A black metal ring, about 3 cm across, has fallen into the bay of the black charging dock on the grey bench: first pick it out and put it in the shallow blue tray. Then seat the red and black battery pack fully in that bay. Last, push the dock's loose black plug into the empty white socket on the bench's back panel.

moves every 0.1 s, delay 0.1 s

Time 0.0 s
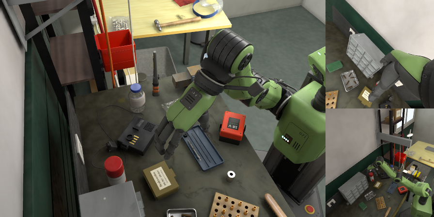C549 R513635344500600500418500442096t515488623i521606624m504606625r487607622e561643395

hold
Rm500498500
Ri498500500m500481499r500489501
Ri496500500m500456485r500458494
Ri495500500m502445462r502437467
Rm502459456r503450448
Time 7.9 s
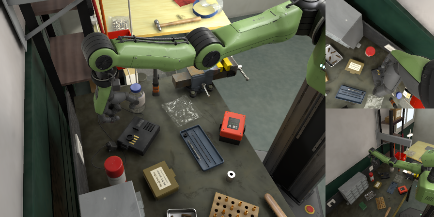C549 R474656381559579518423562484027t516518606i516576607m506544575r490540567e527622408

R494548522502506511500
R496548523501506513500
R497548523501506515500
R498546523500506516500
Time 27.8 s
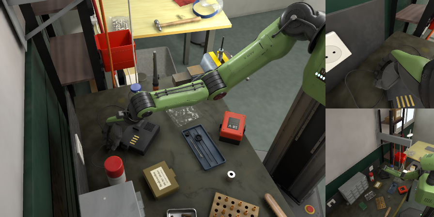C549 R452717398474581448436526572028t516524624i524567625m507567625r490541557e548683437

R500474500t500514497i499494499m499492497r500501499e500479500
R500477500t501515497i499493499r500502499e500479501
R500478500m499491497e500479500
R500479500499500500500t501517496i499492498m499490496e501479500
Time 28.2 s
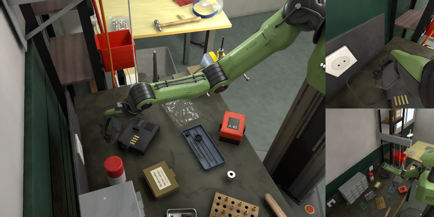C549 R452707398474581448436526573027t515524624i524567625m506567625r490543556e547674437

R500478500t501518495i499491497e501478500
R501478500e501478500
R500478500e500478500
R500483500e501479500
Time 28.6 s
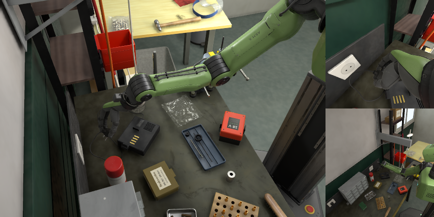C549 R452697398474581448437526573027t515524624i523567625m506566625r490543556e547665437

R500490500e501486500
R501497500500500500500
hold
hold
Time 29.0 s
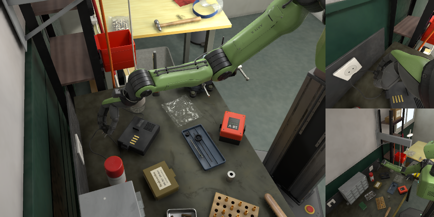C549 R452694398474581447436526572027t515525624i523567625m506567625r490543556e548659437

hold
hold
R501499499500501498500
R503499498500502496500
R505500497501503493500
